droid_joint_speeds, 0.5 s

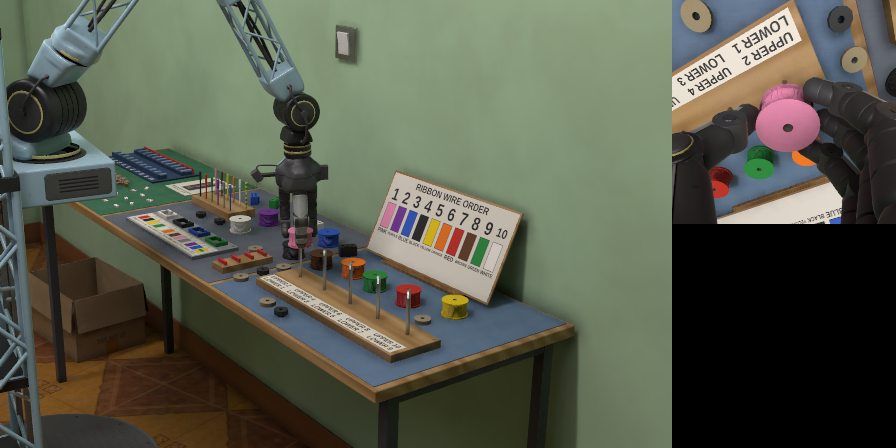R joints 49 34 24 123 -26 26 -73, 540 -260 126, 4 1 -100, 39 92 3, 48, tips 0 -33 176, 30 25 176, 0 38 179, -30 24 176. Torso joints 523. Base. Camera -384 -2140 821, 45 84 -31, 88 -47 1

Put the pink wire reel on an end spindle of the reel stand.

[-0.08, 0.11, -0.10, -0.01, -0.07, -0.11, 0.06, 0.78, 0.000, 0.000, 0.000, 0.000, 0.000, 0.000, 0.000, -0.002, 0.000, 0.000, -0.003, 0.000, 0.000, 0.000, 0.000, 0.000]
